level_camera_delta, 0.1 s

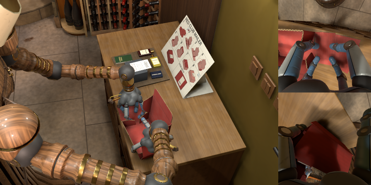R 54 1475 880, -9 96 28, -95 0 -30, 159, tips 0 -89 179, 142 0 161, 0 90 179, -142 0 162. L -41 1502 1094, 9 97 -22, -93 17 34, 55, tips 0 37 178, 38 0 179, 0 -38 179, -37 -1 179. Base. Camera 2329, 0 77 64, 100 0 0

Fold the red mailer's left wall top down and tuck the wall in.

R502500494500498500497t500501500i502500498m500498500r498500498 L500499499500500499503t500503501i500500500m500500499r500501501 B500500500
